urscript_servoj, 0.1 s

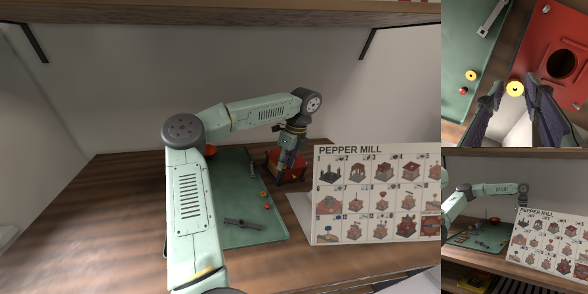R joints -25 113 83 92 67 95 -106, 696 -218 114, 0 0 -100, 60 -80 0, 33. Torso joints 607. Base. Camera 244 5 494, 82 5 -57, 6 -100 0
servoj([-0.4308, 1.9760, 1.4522, 1.5995, 1.1616, 1.6662, -1.8586])
rq_move(184)
set_torso([0.607])
set_base([0.000, 0.000, 0.0000])

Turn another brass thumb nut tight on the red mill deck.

servoj([-0.4308, 1.9717, 1.4522, 1.6019, 1.1663, 1.6663, -2.3664])
set_torso([0.608])
set_base([0.000, 0.000, -0.0001])
